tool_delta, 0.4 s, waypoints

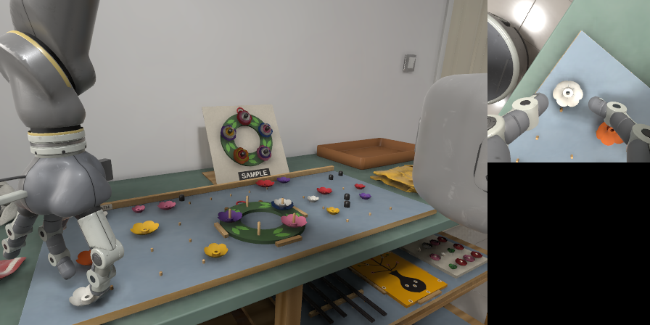R -230 259 355, 0 100 0, -88 0 48, 50, tips 0 -38 176, 30 124 157, 0 36 179, -30 125 157. Base. Camera 327, 0 27 96, 100 0 0

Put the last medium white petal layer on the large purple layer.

R499499528500500498501t500499500i500500500m500500500r500500500 B500500500
